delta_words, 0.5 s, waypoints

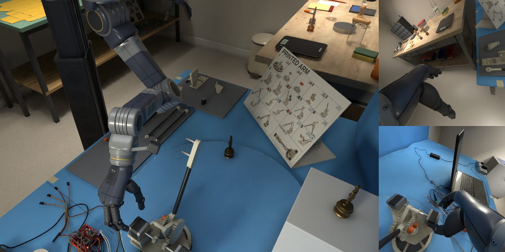R -147 648 420, 28 95 -13, -55 5 -83, 50, tips 15 14 125, 23 80 126, 7 80 125, -10 40 66, -22 39 59. L -63 564 1524, 0 100 0, -100 0 -8, 96, tips 15 12 123, 21 -106 124, 4 -106 125, -13 -107 122, -28 -104 102. Base. Camera 816, 0 65 76, 100 1 0

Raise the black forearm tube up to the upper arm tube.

R right 55 up 23 away 190 tipaway 0 close 1t500500500m500501500r500500500l500500499 L away 1 B500500500
